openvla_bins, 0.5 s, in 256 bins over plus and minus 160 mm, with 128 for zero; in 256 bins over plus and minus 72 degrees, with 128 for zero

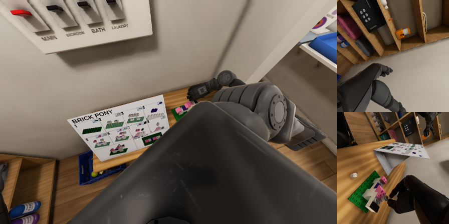R 144 -84 685, -18 8 98, -91 37 -20, 0, tips 15 38 124, 16 55 125, 6 43 74, -9 40 66, -22 39 60. L -634 75 309, -52 -81 27, 81 -57 -15, 96, tips 15 12 123, 21 -106 124, 4 -106 125, -13 -107 122, -28 -104 102. Base. Head -44 62. Camera 1438, 0 -47 -88

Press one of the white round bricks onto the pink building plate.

128 130 132 128 128 128 0 128 128 128 128 128 128 128 128 128 128 128 128 128 128 128 128 128 128 128 128 128 255 128 128 128 128 128 128 128 128 128 128 128 128 128 128 128 128 128 128 128 128
